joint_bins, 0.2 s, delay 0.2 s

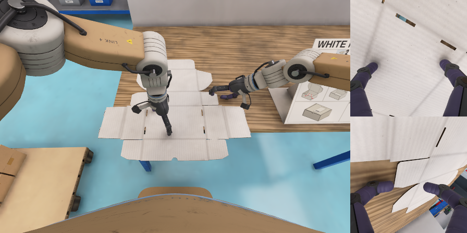R joints 82 38 -108 78 -29 13 38, 521 -174 26, 27 58 -77, -20 82 54, 46, tips 0 -32 130, 0 31 131. L joints 97 -8 -121 73 -61 14 23, 405 54 17, 0 0 -100, 86 51 0, 110, tips 0 64 146, 0 -63 146. Torso joints 482. Base. Head 0 57. Camera 93 -2 537, 54 0 -84, 0 -100 0

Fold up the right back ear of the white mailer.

128 128 128 127 128 128 128 94 128 128 128 128 128 128 131 131 130 154 128 97 148 222 128 128 128 128 128 128 128 128 128 128 128 128
